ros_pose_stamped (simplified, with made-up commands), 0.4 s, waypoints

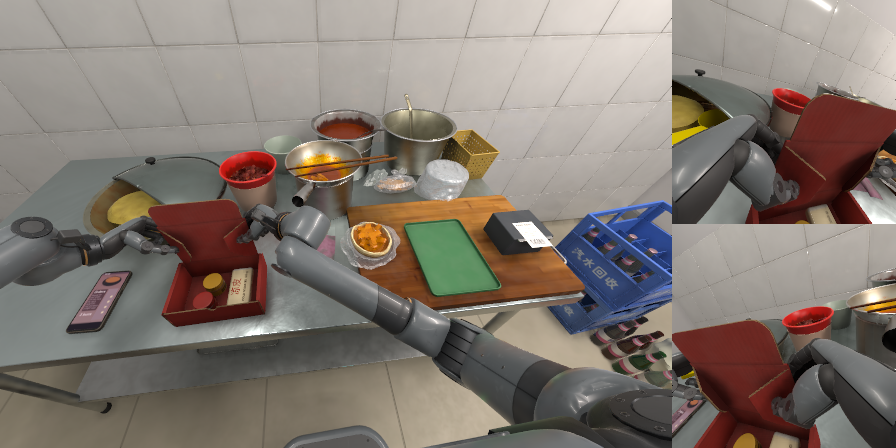R 571 161 164, -1 79 -61, 100 1 1, 13, tips 17 32 122, 25 61 124, 6 61 124, -13 40 65. L 577 322 158, 2 -81 -58, -100 -2 -1, 17, tips 16 -22 123, 24 -57 125, 6 -54 125, -13 -40 67. Base. Head -8 46. Camera 130 -11 628, 69 -10 -72, -14 -99 0
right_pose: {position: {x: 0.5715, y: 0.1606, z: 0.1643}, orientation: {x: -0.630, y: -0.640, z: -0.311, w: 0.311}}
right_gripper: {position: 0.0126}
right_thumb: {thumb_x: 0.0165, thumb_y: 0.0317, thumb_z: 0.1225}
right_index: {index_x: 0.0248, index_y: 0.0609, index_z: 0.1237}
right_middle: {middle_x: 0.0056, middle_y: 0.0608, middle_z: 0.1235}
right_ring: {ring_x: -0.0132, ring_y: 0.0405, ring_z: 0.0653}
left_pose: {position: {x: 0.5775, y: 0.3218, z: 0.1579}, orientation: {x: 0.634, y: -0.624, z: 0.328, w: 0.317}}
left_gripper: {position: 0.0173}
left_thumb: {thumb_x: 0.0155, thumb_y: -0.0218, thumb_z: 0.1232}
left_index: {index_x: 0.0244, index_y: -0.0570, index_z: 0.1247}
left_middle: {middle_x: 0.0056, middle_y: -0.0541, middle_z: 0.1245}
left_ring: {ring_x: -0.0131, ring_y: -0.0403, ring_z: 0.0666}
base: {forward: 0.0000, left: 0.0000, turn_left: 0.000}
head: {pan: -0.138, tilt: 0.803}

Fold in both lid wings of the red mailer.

right_pose: {position: {x: 0.5715, y: 0.1725, z: 0.1637}, orientation: {x: -0.626, y: -0.637, z: -0.318, w: 0.317}}
right_gripper: {position: 0.0000}
right_thumb: {thumb_x: 0.0191, thumb_y: 0.0540, thumb_z: 0.1139}
right_index: {index_x: 0.0236, index_y: 0.0470, index_z: 0.1193}
right_middle: {middle_x: 0.0056, middle_y: 0.0470, middle_z: 0.1189}
right_ring: {ring_x: -0.0132, ring_y: 0.0405, ring_z: 0.0611}
left_pose: {position: {x: 0.5792, y: 0.3111, z: 0.1575}, orientation: {x: 0.633, y: -0.625, z: 0.329, w: 0.317}}
left_gripper: {position: 0.0000}
left_thumb: {thumb_x: 0.0182, thumb_y: -0.0395, thumb_z: 0.1198}
left_index: {index_x: 0.0236, index_y: -0.0482, index_z: 0.1218}
left_middle: {middle_x: 0.0056, middle_y: -0.0471, middle_z: 0.1210}
left_ring: {ring_x: -0.0131, ring_y: -0.0403, ring_z: 0.0646}
